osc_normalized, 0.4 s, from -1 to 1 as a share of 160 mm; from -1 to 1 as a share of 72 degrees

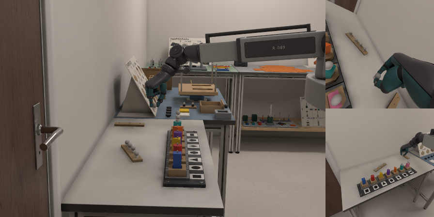R 712 -159 139, 4 -1 -100, 85 53 3, 0, tips 16 37 121, 16 65 122, 7 32 72, -8 28 67, -17 31 57. Base. Camera 626 1568 504, 3 -98 -22, -100 -3 2

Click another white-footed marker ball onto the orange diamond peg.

[-0.362, 0.575, 0.004, 0.000, -0.014, 0.136, 0.99, 0.000, 0.000, 0.000, 0.000, 0.000, 0.000, 0.000, 0.006, -0.002, 0.000, 0.006, -0.010, 0.000, 0.000, 0.000, 0.000, 0.000, 0.000]
